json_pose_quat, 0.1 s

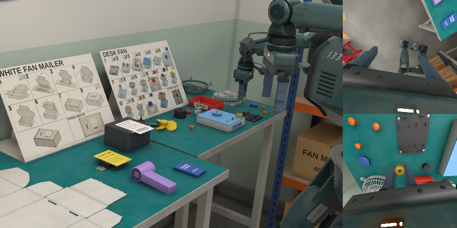R 206 -672 72, 0 -1 -100, 49 87 -1, 24. L 329 256 345, 0 0 -100, 0 -100 0, 110. Base. Camera 638 1371 679, -6 -94 -33, -100 4 8
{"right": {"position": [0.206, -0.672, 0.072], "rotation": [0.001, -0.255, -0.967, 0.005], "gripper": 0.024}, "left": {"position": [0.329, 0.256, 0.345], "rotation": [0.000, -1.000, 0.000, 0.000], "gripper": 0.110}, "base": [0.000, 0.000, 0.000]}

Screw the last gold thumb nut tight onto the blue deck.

{"right": {"position": [0.228, -0.625, 0.093], "rotation": [0.005, -0.071, -0.997, 0.001], "gripper": 0.000}}
